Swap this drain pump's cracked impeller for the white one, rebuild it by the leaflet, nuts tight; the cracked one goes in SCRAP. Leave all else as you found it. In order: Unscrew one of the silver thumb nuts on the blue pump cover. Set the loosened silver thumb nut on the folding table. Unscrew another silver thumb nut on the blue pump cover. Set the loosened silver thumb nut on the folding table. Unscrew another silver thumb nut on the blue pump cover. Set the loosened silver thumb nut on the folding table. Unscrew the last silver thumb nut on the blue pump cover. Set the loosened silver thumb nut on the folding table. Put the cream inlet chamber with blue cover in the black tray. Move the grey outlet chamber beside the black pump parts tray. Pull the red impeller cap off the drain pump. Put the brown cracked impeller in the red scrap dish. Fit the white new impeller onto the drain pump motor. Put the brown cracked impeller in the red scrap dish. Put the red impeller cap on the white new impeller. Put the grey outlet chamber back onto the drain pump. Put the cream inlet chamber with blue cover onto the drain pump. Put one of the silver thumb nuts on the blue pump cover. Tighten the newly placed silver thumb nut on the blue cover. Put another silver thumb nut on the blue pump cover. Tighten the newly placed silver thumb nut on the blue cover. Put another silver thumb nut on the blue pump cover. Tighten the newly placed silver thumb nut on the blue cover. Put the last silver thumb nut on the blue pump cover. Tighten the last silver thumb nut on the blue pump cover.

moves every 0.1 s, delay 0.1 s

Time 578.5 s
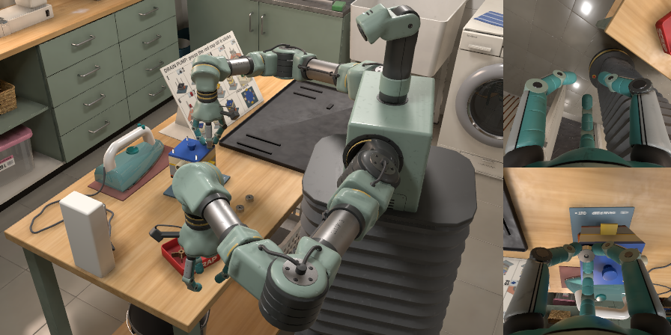C535 R471722610500600500418500443019t500482646i513509645m485510646e531673646 L479705453500600500452500587037t500527646i523487646m477487646e519655396

Ri477495488
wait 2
Rt500512495i485495492m513484491
Rt500503499i495499498m504495498
Rt500499500i501500500m499500500
Rt500498500i501501500m498501500
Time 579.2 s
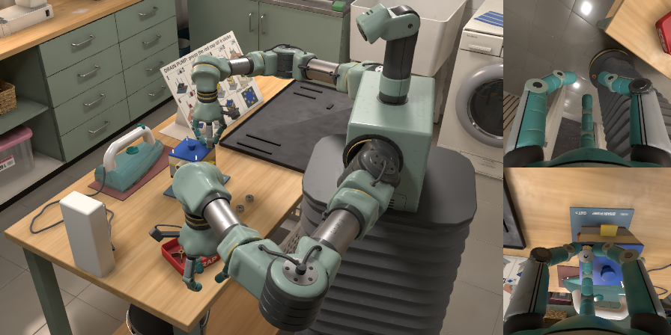C535 R471722610500600500419500442020t500482646i513510645m484510647e531673647 L479705453500600500452500587037t500527646i523487646m477487646e519655396

R501500503t500497500i502502500m497501500
Rt500496500i502502500m496501500
Rt500498500i501502499m496501500
Rm496501500
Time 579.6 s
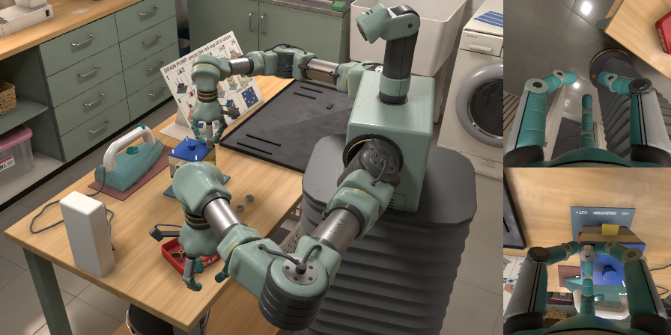C535 R471722611500600500419500442026t500478646i517512646m482512646e532673647 L479705453500600500452500588037t500527646i523487646m477487646e519655396

Ri500501499
Rm497501500
Rm497501501
R502498500
R502494500
R502489500i499499500m499501501
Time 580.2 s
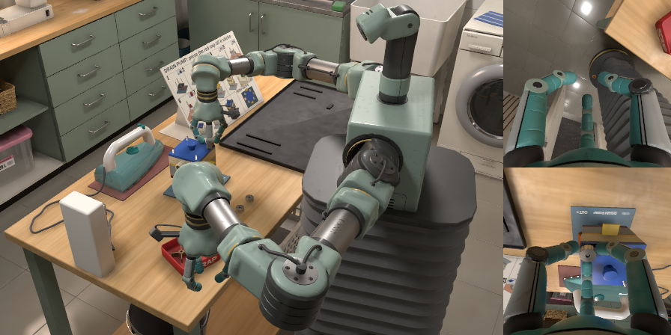C535 R471723611500600500419500442030t500477646i517513645m478512646e532673647 L479705453500600500452500587037t500527646i523487646m477487646e519655396

R502479500500499500500i501500501
R503472498500496500500t500499500i502499501m501500500
R506471494500487500500i503500501
R509476489500476500500t500498500
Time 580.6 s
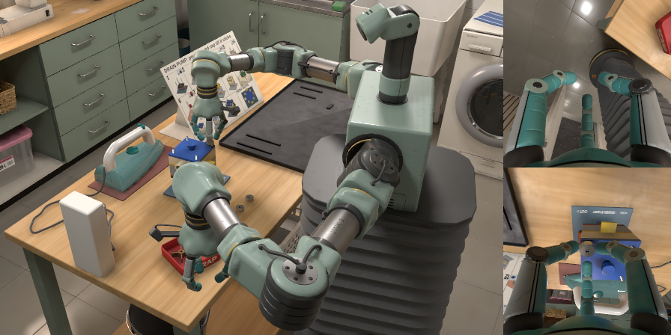C535 R471718610500600500419500441031t500477646i518513646m477513647e531670647 L479705453500600500452500587037t500527646i523487646m477487646e519655396

R514484481500460500500i502500500
R518492475500447500500
R521500469500437500500i501500500
R524509467500431500500
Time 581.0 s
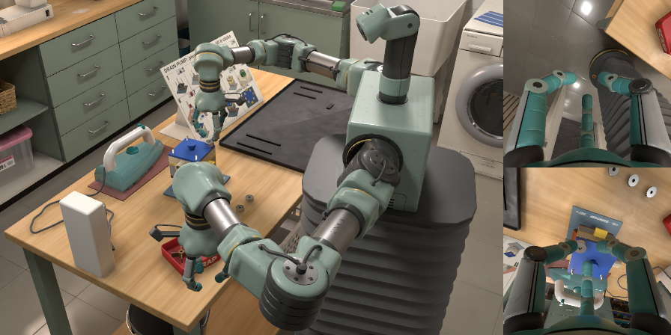C535 R474712606499600500444500417033t500475646i520512646m478513647e531665647 L479705453500600500452500587037t500527646i523487646m477487646e519655396

R524520465500429500500
R525531465500427500500
R525543464500427500500
R525551465500427500500
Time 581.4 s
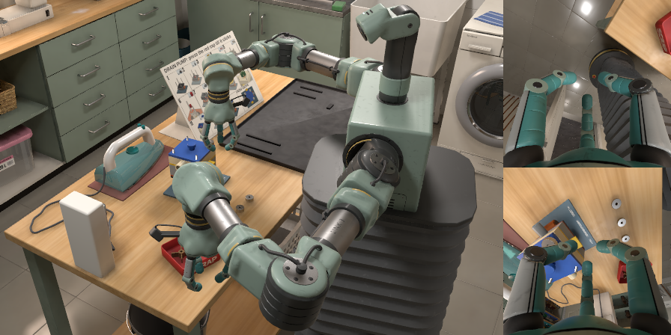C535 R481717595499600500514500401033t500475646i521513646m478513647e530664646 L479705453500600500452500587037t500527646i523487646m477487646e519655396

R525556465500427500500
R525557466500428500500
R523553468500433500500
R520546472500442500500
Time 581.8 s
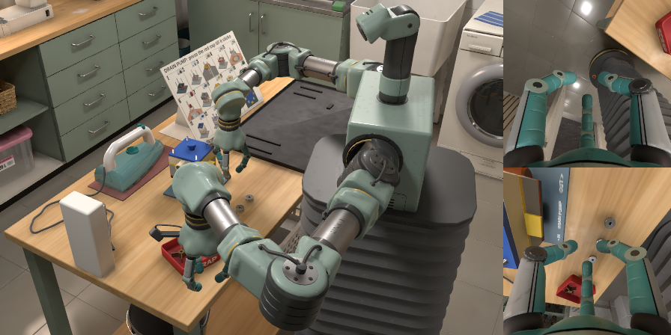C535 R488733584500600500580501440033t500475646i521513646m478513647e527670643 L479705453500600500452500587037t500527646i523487646m477487646e519655396

R516535478500455500500
R512524485500469500500
R507513492500482500500
hold
